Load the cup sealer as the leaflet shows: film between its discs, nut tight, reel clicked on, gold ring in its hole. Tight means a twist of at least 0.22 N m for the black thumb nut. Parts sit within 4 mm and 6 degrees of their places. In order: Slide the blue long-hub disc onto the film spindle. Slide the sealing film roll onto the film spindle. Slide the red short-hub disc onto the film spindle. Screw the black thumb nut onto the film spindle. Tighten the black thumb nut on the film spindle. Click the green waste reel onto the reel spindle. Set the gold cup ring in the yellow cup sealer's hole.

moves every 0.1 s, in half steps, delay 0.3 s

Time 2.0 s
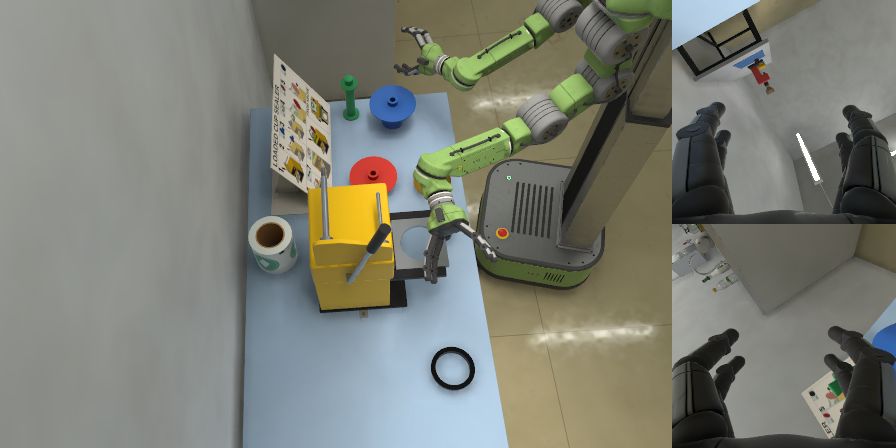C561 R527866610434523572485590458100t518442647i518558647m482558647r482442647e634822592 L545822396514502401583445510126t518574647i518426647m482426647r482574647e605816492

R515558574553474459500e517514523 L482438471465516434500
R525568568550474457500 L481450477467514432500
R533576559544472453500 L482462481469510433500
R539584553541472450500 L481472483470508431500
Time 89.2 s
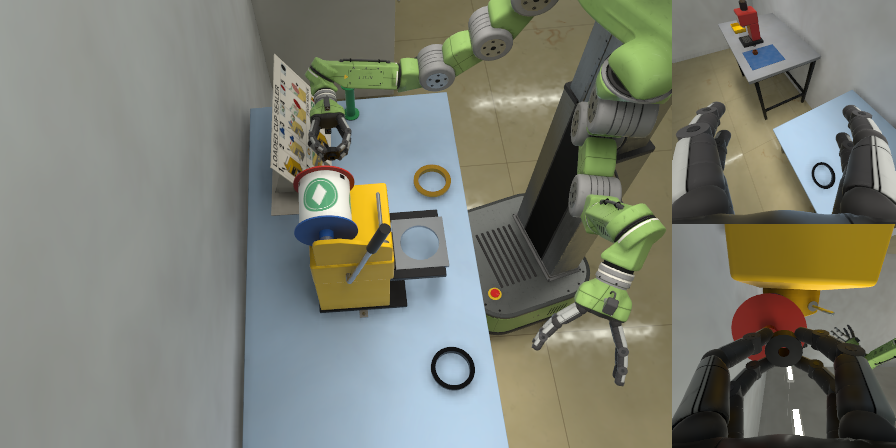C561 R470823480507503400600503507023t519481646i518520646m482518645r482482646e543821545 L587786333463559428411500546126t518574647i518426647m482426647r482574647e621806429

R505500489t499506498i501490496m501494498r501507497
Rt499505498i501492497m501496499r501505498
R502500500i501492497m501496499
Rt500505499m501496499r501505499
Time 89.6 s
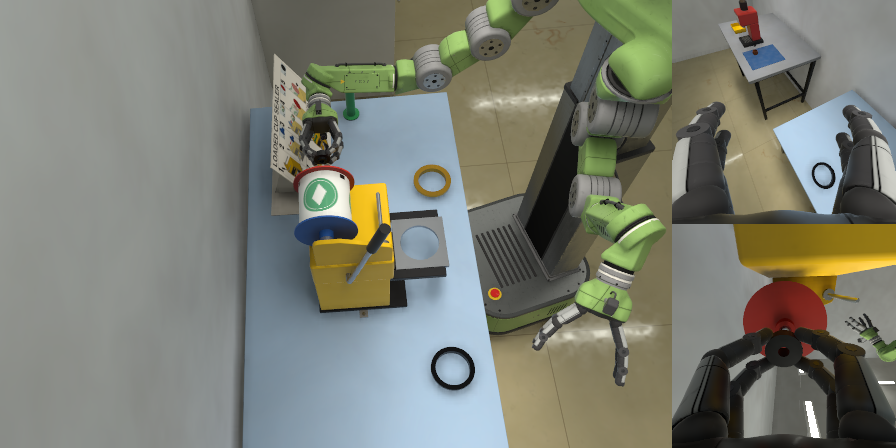C561 R467822476504500400600500504023t519481646i518520646m482518645r482482646e542821543 L588786333463559428411500546126t518574647i518426647m482426647r482574647e621806429

Ri501491498m501496499r501505499
R503498497
R504498491
R505498489
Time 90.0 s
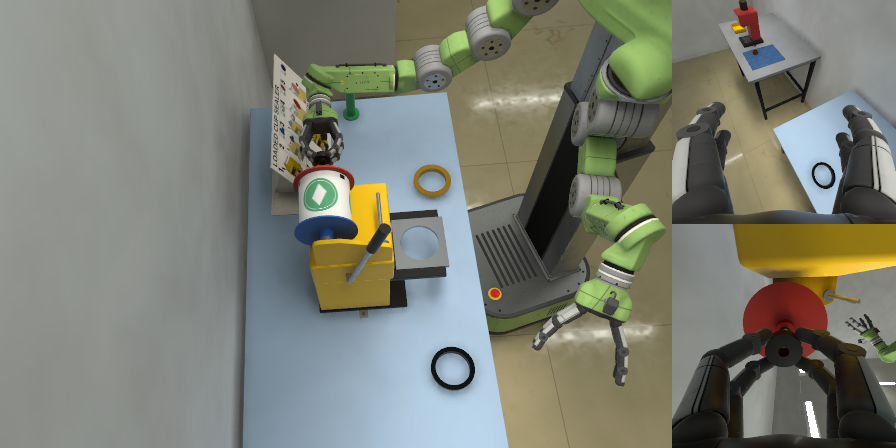C561 R467822476504500400600500504024t519480646i518520646m482519645r482481646e542821543 L588786333463559428411500546126t518574647i518426647m482426647r482574647e621806429

R504498491
R502496490500498500500
R502498490
R502498490
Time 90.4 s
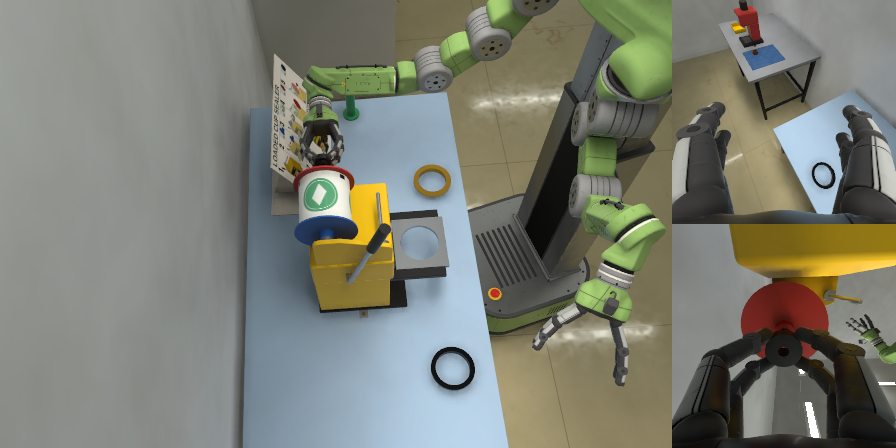C561 R468822473504500400600500504024t519480646i518520646m482519646r482481646e542821542 L588786333463559428411500546126t518574647i518426647m482426647r482574647e621806429

R502498490
R502498490
R504500491t499506498i501491497m501495499r501506498
R503500486t499507497i501489496m501494498r501508497
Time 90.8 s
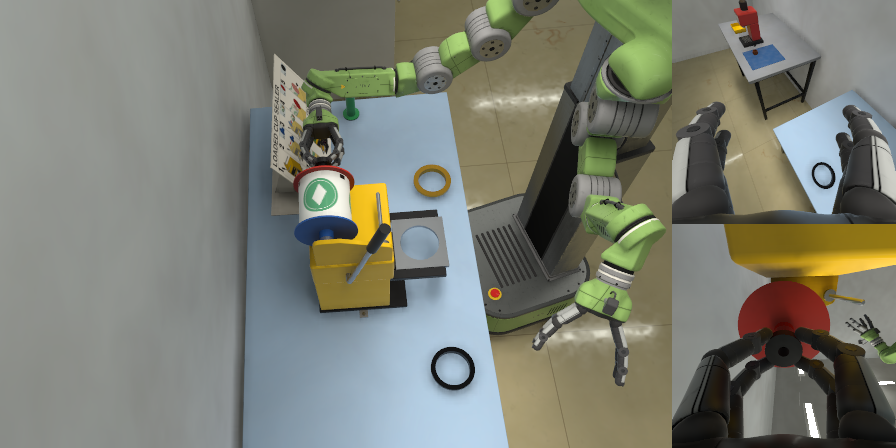C561 R468821471505500400600500505024t519481646i518520646m482519645r482481646e542821541 L588786333463559428411500546126t518574647i518426647m482426647r482574647e621806429

R503500488t499505498i501491497m501496499r501505499
R503500488t500506497i501490496m501494498r501506498
R503500488t500505498i501491497m501495498r501506498
R502500490t500507498i501490497m501494498r501507498
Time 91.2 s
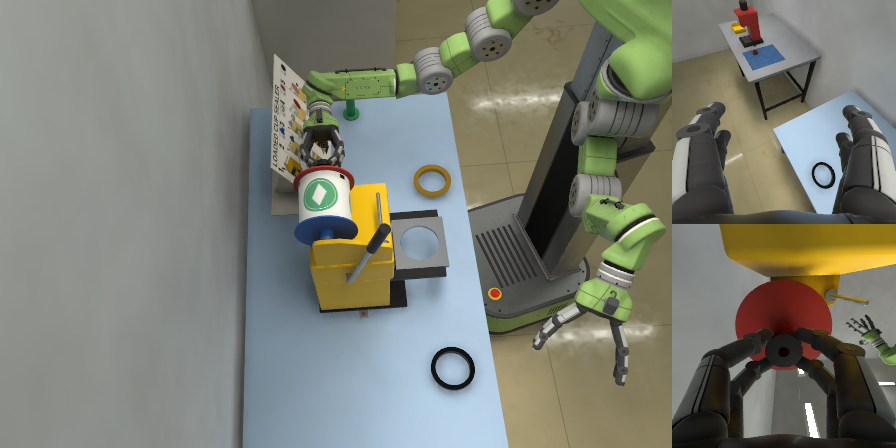C561 R468821468505500400600500505023t518481646i518520646m482519646r482482646e542821540 L588786333463559428411500546126t518574647i518426647m482426647r482574647e621806429

R502500490i501489496m501493498r501509497
R502502490t499508498i501488496m501492498r501510497
R502502490i501488496m501491497r501509497
R502500500i501488496m501491497r501509497
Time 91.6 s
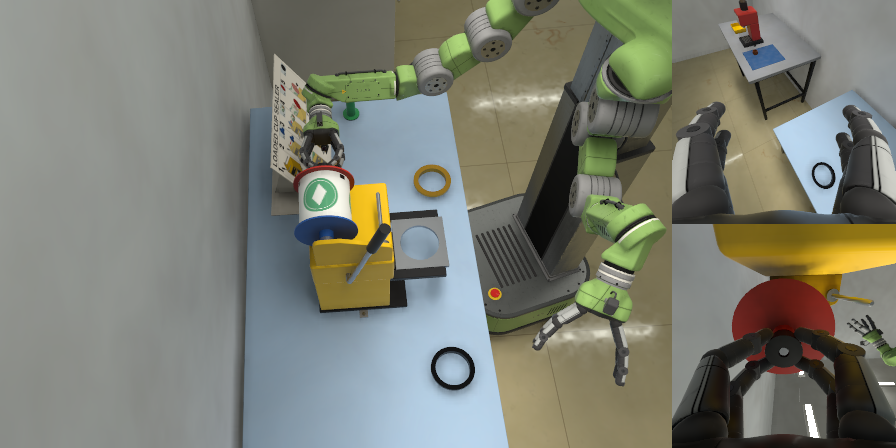C561 R468821466504500400600500504022t519481646i518519646m482518645r482482646e542820539 L588786333463559428411500546126t518574647i518426647m482426647r482574647e621806429

Ri501488496m501491497r501509497
hold
hold
hold
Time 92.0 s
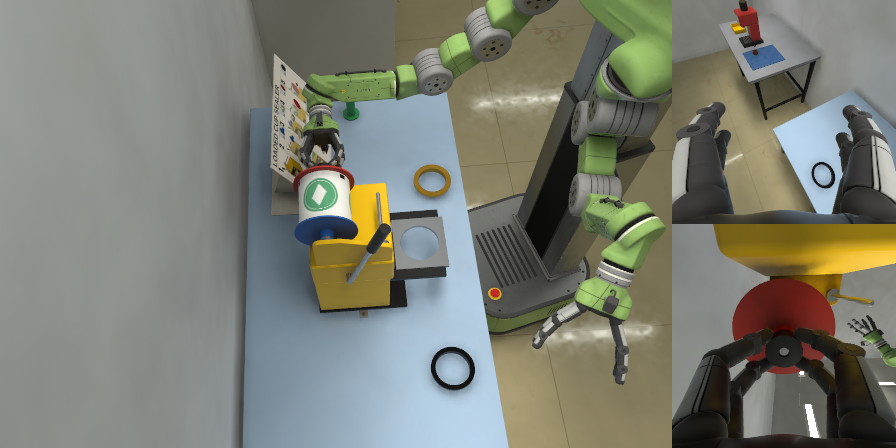C561 R468821466504500400600500504022t518481646i518519646m482519645r482482645e542820539 L588786333463559428411500546126t518574647i518426647m482426647r482574647e621806429

hold
R502500499501500496500t500508497i501486496m501490497r501510497
R502502499501500478500t500509496i501485495m501488496r501511496
R502502499501500453500i501485495m501488496r501512496
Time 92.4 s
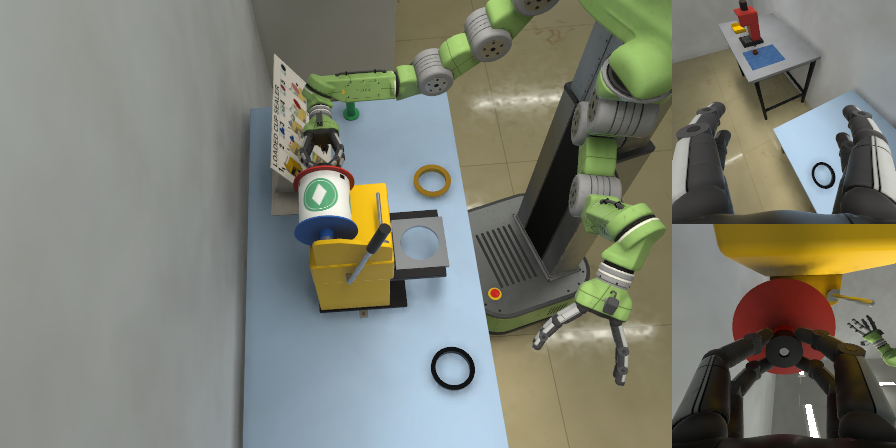C561 R468821466504500400600500504022t518481646i518519646m482518645r482482645e542820539 L588786333463559428411500546126t518574647i518426647m482426647r482574647e621806429

R502502499502500424500i501485495m501488496r501512497
R502502500503500402500i501485495m501488496r501512497
R502502500504500392500i501485494m501488496r501512496
R502500500504500390500
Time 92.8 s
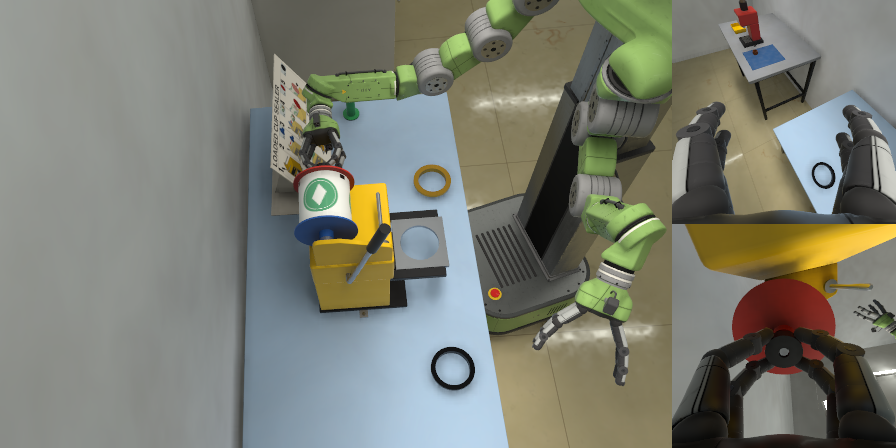C561 R468821466504500400591458504021t519482645i518519646m482518645r482482646e542820539 L588786333463559428411500546126t518574647i518426647m482426647r482574647e621806429

R502500500505500388500
R502500500505498388500
R504500501504498390500
R504500501504500390500
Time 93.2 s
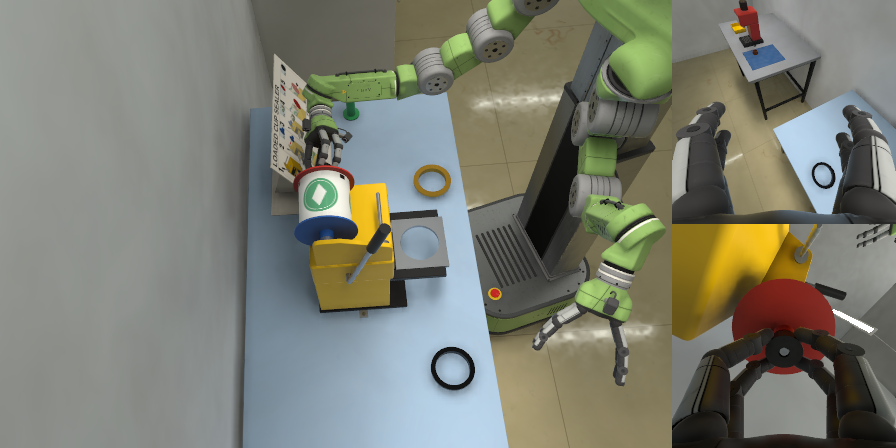C561 R468821466504500400540408502022t519482645i518519646m482518645r482483646e542820539 L588786333463559428411500546126t518574647i518426647m482426647r482574647e621806429

R502500500504500392500
R502500500504500390500
R502500500504500390500
R502500500504500392500
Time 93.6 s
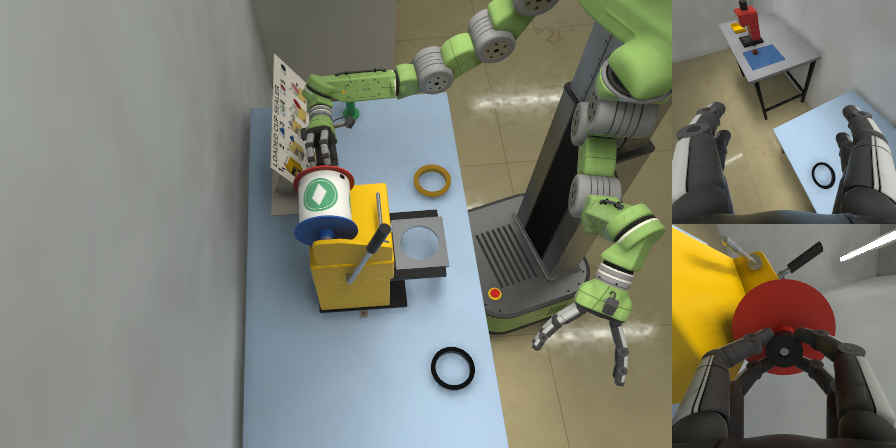C561 R468821466504500400459409498022t519482645i518519646m482518645r482483646e542818539 L588786333463559428411500546126t518574647i518426647m482426647r482574647e621806429

R502500500504500392500i501485495m501488496r501511496
R502500500504500390500
R502500500504500390500
R502500500504500392500
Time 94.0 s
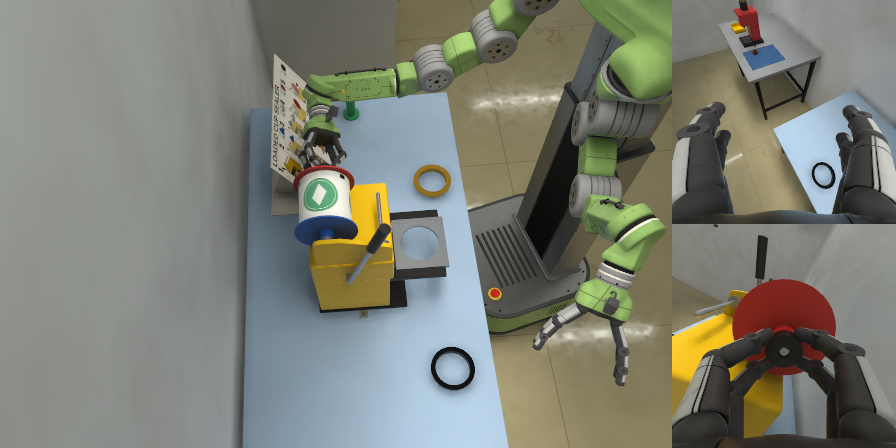C561 R468821466504500400405469496022t519482645i518519646m482518645r482483646e542816539 L588786333463559428411500546126t518574647i518426647m482426647r482574647e621806429

R502500500504500392500
R502500500504500390500i501485495m501488496r501512496
R502500500504500390500i501485495m501489496r501512496
R502500500504500392500i501486495m501489496r501512496
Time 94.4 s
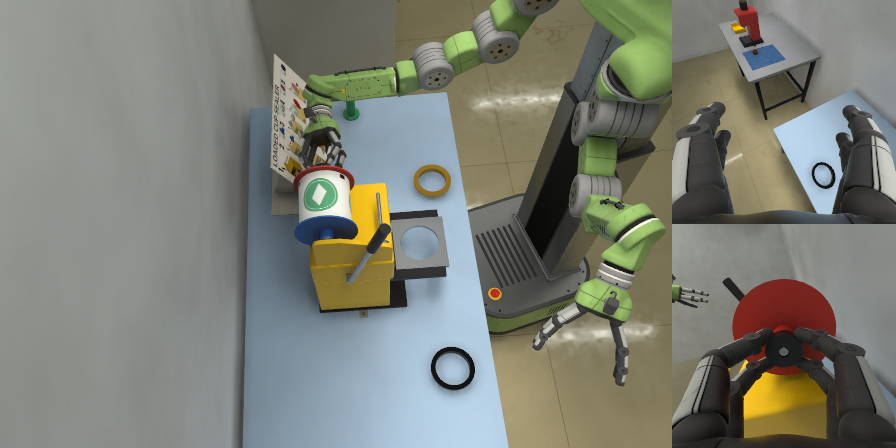C561 R468821466505500400413549496022t519481645i518519646m482518645r482482646e541814539 L588786333463559428411500546126t518574647i518426647m482426647r482574647e621806429

R502500500504500390500t499510497i501486495m501489496r501512496
R502500500504500390500i501486495m501489496r501512496
R502500500504500390500i501486495m501489496r501512496
R502500500505500394500i501486495m501489496r501513496
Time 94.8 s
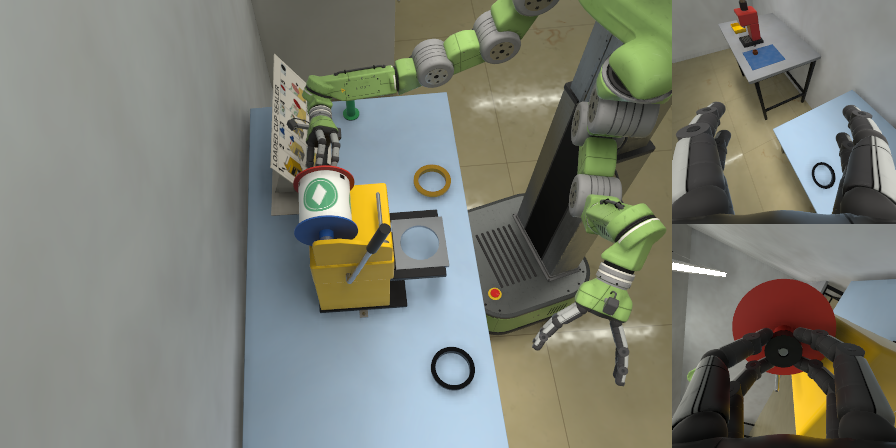C561 R468822466505500400477597499022t519481645i518518646m482518645r482482646e541811539 L588786333463559428411500546126t518574647i518426647m482426647r482574647e621806429

R502500500504500415500i501486495m501489496r501513495
R502500500503500439500i501486495m501489496r501513495
R500500500502500466500i501486495m501489496r501513495
Ri501486495m501489496r501513496
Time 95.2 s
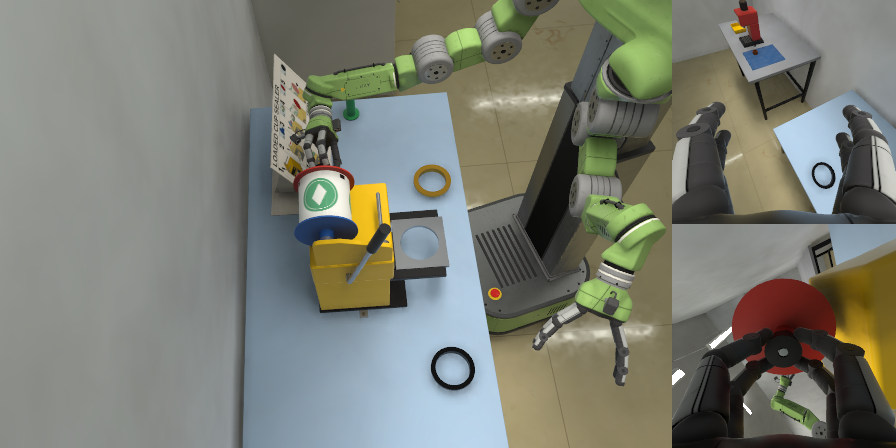C561 R468821466505500400550586502022t519481646i518518646m482518645r482482646e540807539 L588786333463559428411500546126t518574647i518426647m482426647r482574647e621806429

Ri501486495m501489496r501513496
Ri501486495m501489496r501512496
R500500500500500500500i501486495m501489496r501513495
Ri501486495m501489496r501513495
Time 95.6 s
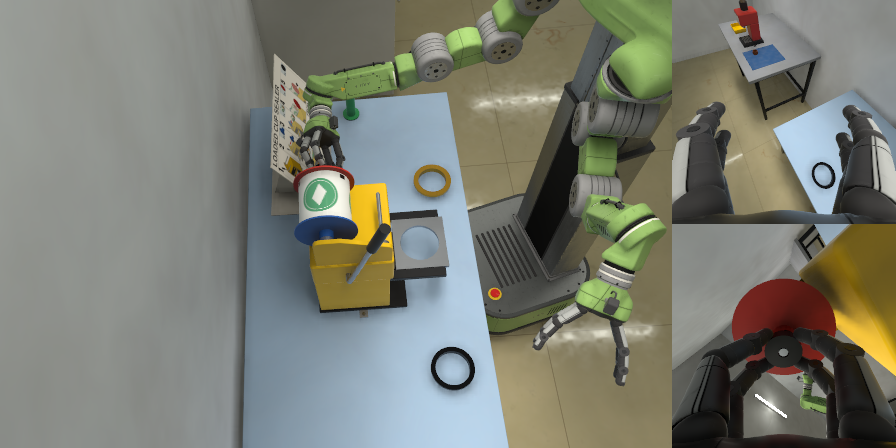C561 R468821466504500400564577503022t519481646i518518646m482518645r482482646e540806539 L588786333463559428411500546126t518574647i518426647m482426647r482574647e621806429

Ri501486495m501489496r501513496
Ri501486495m501489496r501512496
Rt500508497i501488496m501490497r501511497
Rt500504499i501495499m501496499r501505499
R501500502501500504500t500499500i500501500m500501500r500499500
R502500500500500510500m500501500
R500500500499500514500t500498500i500501500m500502500r500499500
R500498500498500533500t500498500i500502500m500502500r500499500
R502498500499500555500t500496500i500504500m500504500r500497500
R502498500497500580500t500497500m500504500
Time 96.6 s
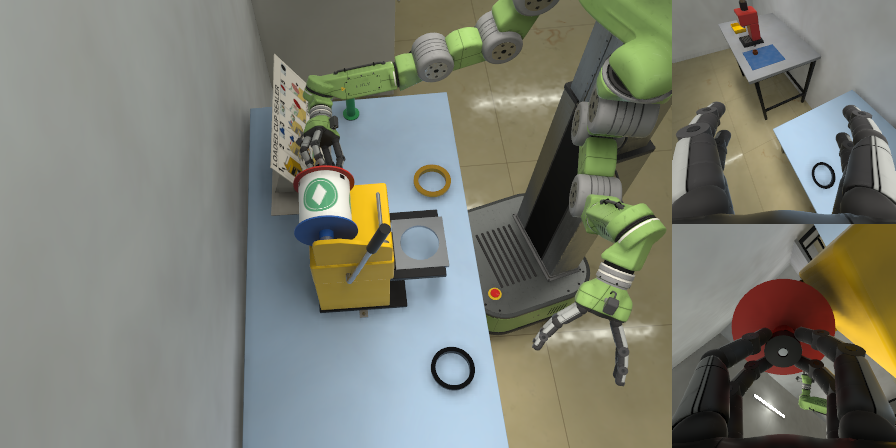C561 R468822466504500400559580503025t519479646i518520646m482519646r482479646e540807539 L588786333463559428411500546126t518574647i518426647m482426647r482574647e621806429

R501498502497500598500t500499500r500498499
R501498502496500608500m500501500
R501498502494500610500t499500500i500501500m500501500r500499500
R501498502494500608500t500499500i500502500m500501500r500498500
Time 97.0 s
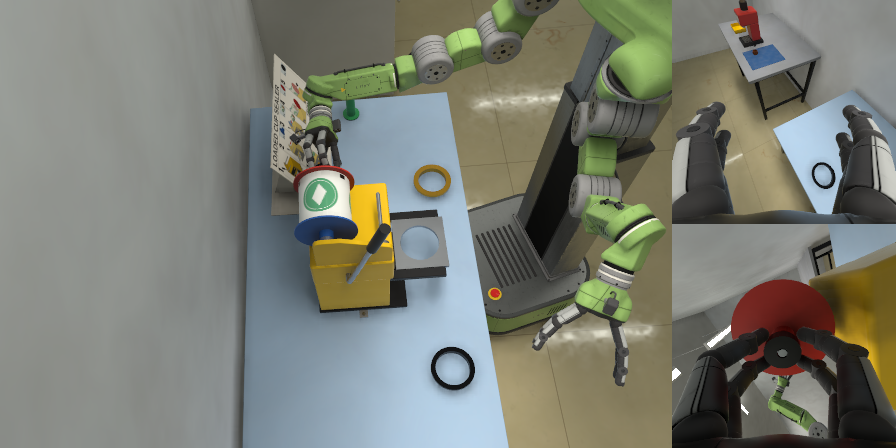C561 R468822466505500400517599501032t519476646i518523646m482523646r482476646e541810539 L588786333463559428411500546126t518574647i518426647m482426647r482574647e621806429

R501498502496500610500t500498501m500502501r500498501
R502498500496500610500i500502501
R504498501496500608500
R503498503496500608500m500501500
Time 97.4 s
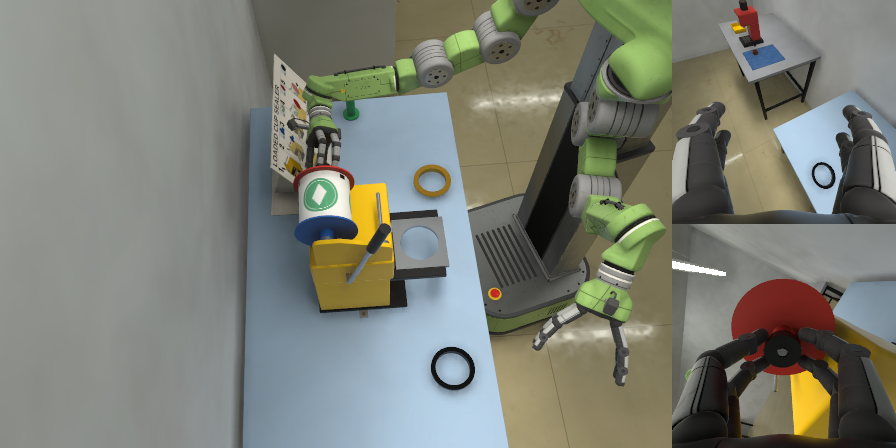C561 R468822466504500400439579497034t518475646i518525646m482524646r482475646e541813539 L588786333463559428411500546126t518574647i518426647m482426647r482574647e621806429

R501500502496500610500
R501498502496500610500
R502498500496498608500
R502500500496498610500
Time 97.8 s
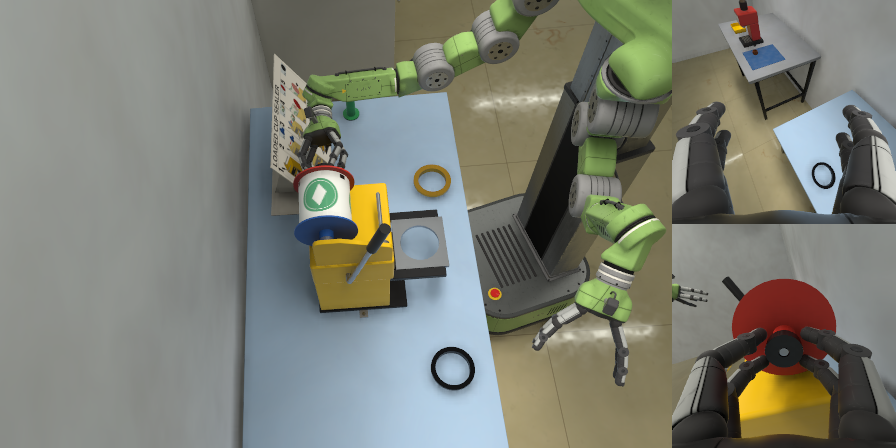C561 R468822466504500400400509496037t519474647i518527647m482526647r482474647e542816539 L588786333463559428411500546126t518574647i518426647m482426647r482574647e621806429

R502498500494500610500
R501498502494500610500
R501498502496500608500
R501498502496500608500
